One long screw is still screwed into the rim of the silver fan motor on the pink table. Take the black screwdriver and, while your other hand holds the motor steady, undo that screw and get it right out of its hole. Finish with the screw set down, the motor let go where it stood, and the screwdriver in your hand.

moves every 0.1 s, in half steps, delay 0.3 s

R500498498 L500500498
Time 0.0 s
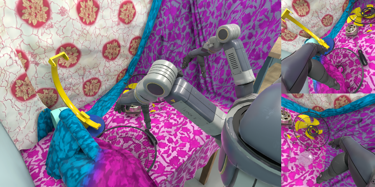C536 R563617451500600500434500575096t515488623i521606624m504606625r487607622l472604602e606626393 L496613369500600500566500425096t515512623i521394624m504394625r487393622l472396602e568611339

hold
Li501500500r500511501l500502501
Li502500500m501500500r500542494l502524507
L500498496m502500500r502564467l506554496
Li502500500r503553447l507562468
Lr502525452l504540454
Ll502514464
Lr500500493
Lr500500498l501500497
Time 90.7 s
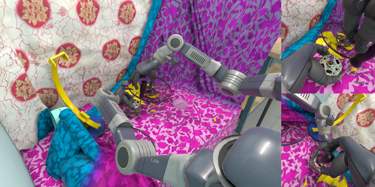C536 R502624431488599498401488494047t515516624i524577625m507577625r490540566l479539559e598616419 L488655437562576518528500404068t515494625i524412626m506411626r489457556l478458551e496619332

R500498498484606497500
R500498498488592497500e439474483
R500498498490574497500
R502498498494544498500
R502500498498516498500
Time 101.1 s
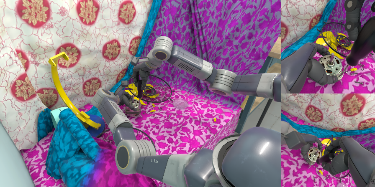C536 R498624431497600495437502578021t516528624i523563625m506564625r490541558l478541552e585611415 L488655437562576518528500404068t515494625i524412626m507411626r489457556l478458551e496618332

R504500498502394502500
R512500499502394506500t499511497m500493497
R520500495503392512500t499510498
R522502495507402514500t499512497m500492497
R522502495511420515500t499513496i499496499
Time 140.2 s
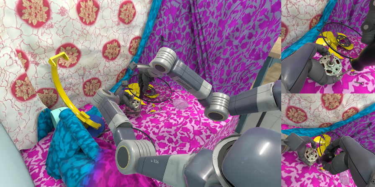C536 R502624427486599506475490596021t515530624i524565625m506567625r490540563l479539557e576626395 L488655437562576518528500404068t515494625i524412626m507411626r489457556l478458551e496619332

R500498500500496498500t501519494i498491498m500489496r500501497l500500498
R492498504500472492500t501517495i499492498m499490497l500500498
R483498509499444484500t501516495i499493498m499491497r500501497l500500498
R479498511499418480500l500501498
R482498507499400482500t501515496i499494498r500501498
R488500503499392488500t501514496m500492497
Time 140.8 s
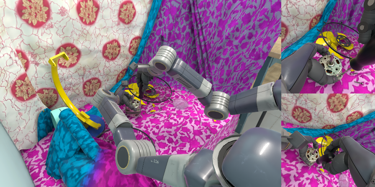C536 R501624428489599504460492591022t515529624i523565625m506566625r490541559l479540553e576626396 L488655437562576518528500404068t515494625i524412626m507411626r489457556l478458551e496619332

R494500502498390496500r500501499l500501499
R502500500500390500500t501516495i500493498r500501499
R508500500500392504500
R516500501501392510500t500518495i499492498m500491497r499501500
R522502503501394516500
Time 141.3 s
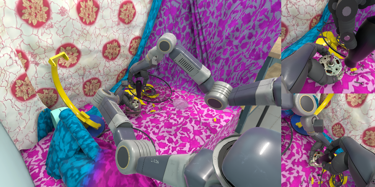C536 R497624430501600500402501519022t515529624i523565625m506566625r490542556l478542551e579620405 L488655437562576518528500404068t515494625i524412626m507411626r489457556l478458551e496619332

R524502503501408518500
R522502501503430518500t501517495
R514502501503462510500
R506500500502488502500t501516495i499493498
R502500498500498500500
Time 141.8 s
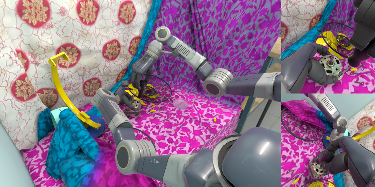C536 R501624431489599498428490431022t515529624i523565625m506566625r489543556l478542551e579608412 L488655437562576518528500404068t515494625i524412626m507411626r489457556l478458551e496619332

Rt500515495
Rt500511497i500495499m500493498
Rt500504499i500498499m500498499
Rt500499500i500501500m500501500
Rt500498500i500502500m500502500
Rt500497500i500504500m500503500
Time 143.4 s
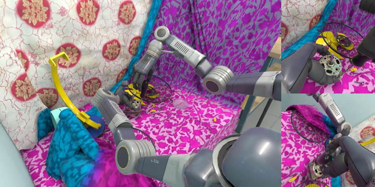C536 R502624431486599497436489424046t515517624i524577625m506577625r490541561l478539556e578606412 L488655437562576518528500404068t515494625i524412626m507411626r489457556l478458551e496619332

Rr500500502
hold
R502498498500504500500
R504498498496526500500
R508500498492554500500
R506500498488582497500
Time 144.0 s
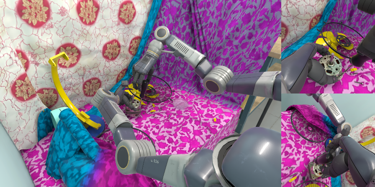C536 R502624431486599497436489424046t515516624i524577625m506577625r490541565l478539559e578606412 L488655437562576518528500404068t515494625i524412626m507411626r489457556l478458551e496619332

R504498498486600497500
R502498498484606499500
R500498496484608499500r500499501
R500498496484608497500
R500498496484608497500
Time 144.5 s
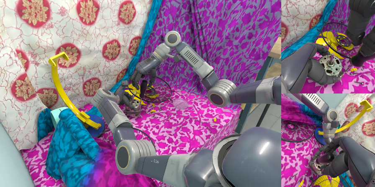C536 R503624431487599497405486474046t515516624i524577625m506577625r490541565l478539559e585622408 L488655437562576518528500404068t515494625i524412626m507411626r489457556l478458551e496619332

R500498498482608497500
R500496498484604497500
R500496498486590497500
R500498496490570497500
R502498496494538498500
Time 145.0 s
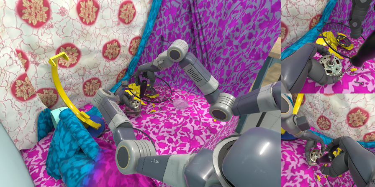C536 R503624431485599496429492570046t515516624i524577625m506577625r490540566l479539559e583630398 L488655437562576518528500404068t515494625i524412626m507411626r489457556l478458551e496619332

R502500498498512498500
hold
R502498498
Rt500504500i500497500m500496500
Rt500512500i500489500m500488500
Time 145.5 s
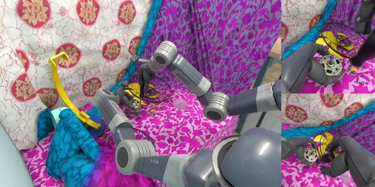C536 R503624431484599497475499597046t515516624i524577625m506577625r490540566l479539559e575626394 L488655437562576518528500404068t515494625i524412626m507411626r489457556l478458551e496619332

Rm500488500
Rt500507500m500496500
Rt501508498i499496499m500496498r500501499
Rt502519494i499492498m500491496r500500497l501501498
Rt502516495i499494498m500491497
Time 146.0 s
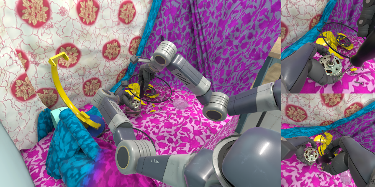C536 R503624431485599497475499597026t515526624i524567625m506567626r490540566l479539559e575625394 L488655437562576518528500404068t515494625i524412626m507411626r489457556l478458551e496619332

Rt501517495i499492498m500490497r500500497l501501497
Rt502519493i499490497m500489496r500500497
Rt502521493i499489497r500500497l500500498
Rt502523493i498488497m500488496r500500497l500500498 Lt504456491i498521498
R500498498500496500500t502521493r500500497l500500498e504496508
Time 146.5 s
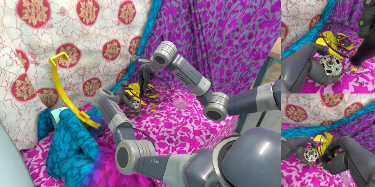C536 R503624431485599497474499597021t515530623i523566625m506566625r490540563l479540557e575625394 L488655437562576518528500404068t515494625i524412626m507411626r489457556l478458551e496619332

R490498497504472494500
R480498495509444486500t501518494i499490497m500490496r500501497l500501498
R478498493511418483500t501516495i499491497m500491497l500501498
R478498493511400485500t501515495m500492497l500501498
R486500495507392490500r500501499
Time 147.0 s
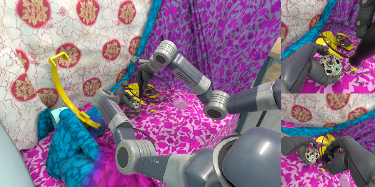C536 R501624431489599497460498592020t515530624i523565625m506565625r490540559l479540554e575625396 L488655437562576518528500404068t515494625i524412625m507411626r489457556l478458551e496618332

R494500498502390496500t501515496i498492498r500501499l500501499
R502500500500392500500
R506500502498392504500t501516495r500501499
R512500509493398510500
R515502513491406512500
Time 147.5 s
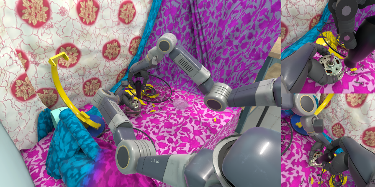C536 R497623430501600500402501519021t515529624i524565625m506565625r490542557l478542551e578620403 L488655437562576518528500404068t515494625i524412625m507411626r489457556l478458551e496618333

R515502513493416514500
R515502513495430516500
R514502509495450514500
R510502503498476506500
hold
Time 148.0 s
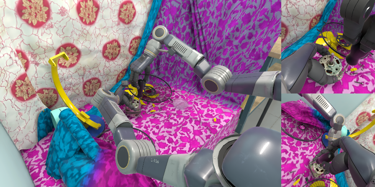C536 R499624433493599493424490436021t515530624i523565625m506565625r490542556l478542551e576605411 L488655437562576518528500404068t515494625i524412625m507411626r489457556l478458551e496618332

hold
hold
Rt500509498i500495499m500495499
Rt500501500i500499500m500499500
Rt500499500i500501500m500501500
Rt500498500i499503500m500503500
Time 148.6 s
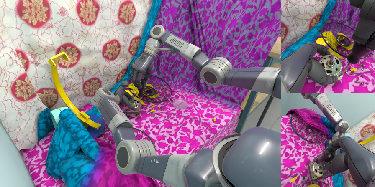C536 R500624434490599490436486424021t515530624i523565625m506565625r490542556l478542551e574596413 L488655437562576518528500404068t515494625i524412625m507411626r489457556l478458551e496619332

Rt500497500i500504500m500504500
Rt500492500i500508500m500508500r500499502l500499501
Rt500489500i500509500m500509500r500499504l501498503
Ri500507500l501498506
Rm500504500r500499507l500500504
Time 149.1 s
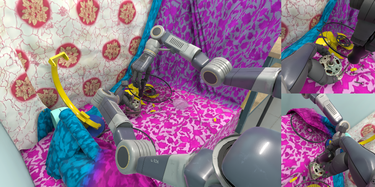C536 R500624434491599490436486424028t515526624i523569625m506569625r490542556l478542551e574596413 L488655437562576518528500404068t515494625i524412625m507411626r489457556l478458551e496619332

Rr500499505l500499502
Rr500499505l500500502
hold
hold
Rl500500502
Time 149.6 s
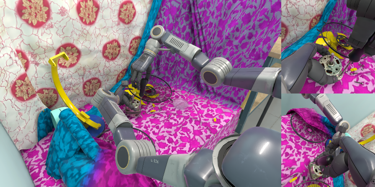C536 R500624434490599490436486424046t515516624i524577625m506577625r490540564l478540556e574596413 L488655437562576518528500404068t515494625i524412625m507411626r489457556l478458551e496619332

hold
hold
Rl501499501
hold
hold
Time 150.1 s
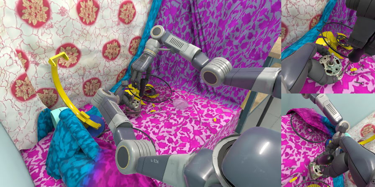C536 R500624434490599490436486424046t515516624i524577625m506577625r490540566l478540559e574596413 L488655437562576518528500404068t515494625i524412625m507411626r489457556l478458551e496619332

hold
R504498498496528498500
R506498500494558496500
R508500500492576494500
R504498498490588491500
R502498496489598489500
R500496496489604489500
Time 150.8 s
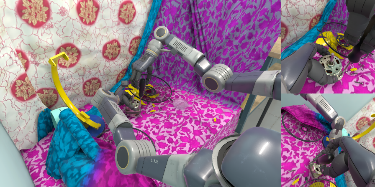C536 R501624434490599490421486440046t515516624i524577625m506577625r490540566l479539560e578606412 L488655437562576518528500404068t515494625i524412625m507411626r489457556l478458551e496619332

R500496496487606489500
R500498496487606489500
R500498498489608489500
R502498498489608487500
R502498498489594489500
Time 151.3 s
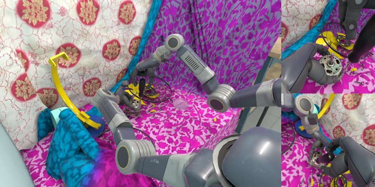C536 R501624434490599489405494530046t515516624i524577625m506577625r490540566l479539560e583624404 L488655437562576518528500404068t515494625i524412625m507411626r489457556l478458551e496618332

R500498498490576491500
R502498498494548494500
R502498498498520496500
hold
hold
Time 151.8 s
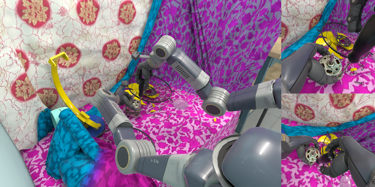C536 R501624434488599488466508594046t515516624i524577625m506577625r490540566l479539560e574622398 L488655437562576518528500404068t515494625i524412625m507411626r489457556l478458551e496618333

R502498498
hold
hold
R500498500
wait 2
Rt500501500i500499500m500498500
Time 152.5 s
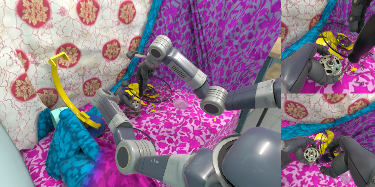C536 R501624434489599488474509596046t515516624i524577625m506577625r490540566l479539560e572620397 L488655437562576518528500404068t515494625i524412625m507411626r489457556l478458551e496618332

Rt500510500i500490500m500490500
Rt500512500i500488500m500488500
Rt500511500i500489500m500489500
Rt500503500i500495500m500495500
Rt500502500i500498500m500497500
Rt501508498i499496499m500496498l500500499
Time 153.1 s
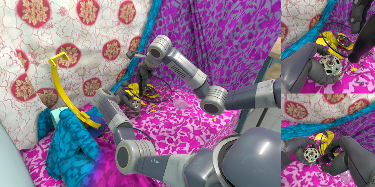C536 R501624434489599488474509596028t515525624i524568625m506568625r490540566l479539560e572620397 L488655437562576518528500404068t515494625i524412625m507411626r489457556l478458551e496618332

Rt502522493i499490497m499490496r500500497l500500498
Rt503529489i498486495m499486494l501500497
Rt502524491i498487496m500489495r500500497
Rt502522493i498486496m500489496r500500497l501501497
Rt502520493i498487496m500490496r500500497 Lt503456491
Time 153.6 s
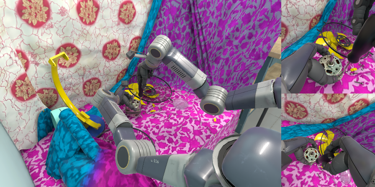C536 R501624434489599488474509596020t515529623i524565625m506564625r490540565l479539559e572620397 L488655437562576518528500404068t515494625i524412625m507411626r489457556l478458551e496618332

Rt501517495i498489497m500492497r500500497l500500498
R502498498500498500500t501513497i499492498m500494498r500500497l500500498
R496498492506480498500t500509498i499494498m500496499l500500498
R489496483514454495500t500507498i499495498m500497499r500501497l500501498
R485496481518426493500t500506499i499496499m500498500l500501498
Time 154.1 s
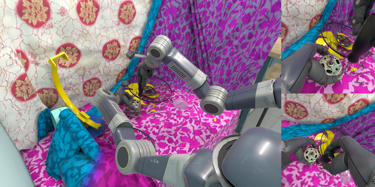C536 R501624434489599488474509596020t515529624i524564625m506563625r491540560l479539555e572620397 L488655437562576518528500404068t515494625i524412625m507411626r489457556l478458551e496618332

R485498481518404493500
R489500485512392495500t501509498i499494499m500497499r499501499l500501499
R495500490506390496500r499502499
R500500496504390500500t501508498i499495499l500501499
R506500498502390504500t500507498m500498499
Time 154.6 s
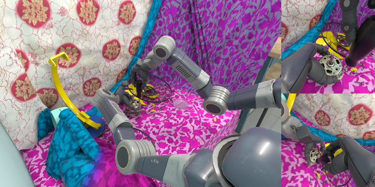C536 R497623430499600498422500562021t515528624i524565625m506563625r491540557l479541552e576622399 L488655437562576518528500404068t515494625i524412625m507411626r489457556l478458551e496618333

R514500497504392508500t500506498r500501500
R522500495505392512500
R524502495507404514500t500508498
R524502495509422517500t501511498i499494498m501497499
R518500497507452512500t501513497i499493498m500496499
